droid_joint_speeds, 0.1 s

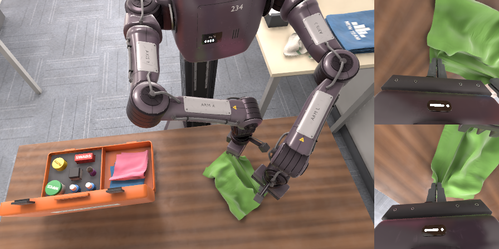R joints 86 13 -110 98 -67 -11 132, 406 10 51, 6 5 -100, 67 -74 1, 3. L joints 79 9 -103 58 -72 -2 -100, 555 56 27, 0 0 -100, -87 -50 0, 2. Torso joints 763. Base. Camera 740 -258 939, -49 11 -86, 25 97 -2

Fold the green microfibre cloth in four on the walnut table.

[0.16, -0.01, 0.01, 0.01, -0.09, 0.24, -0.59, 0.96, 0.08, 0.04, 0.15, 0.08, -0.18, -0.03, 0.44, 0.97, 0.000, 0.000, 0.000, 0.00]
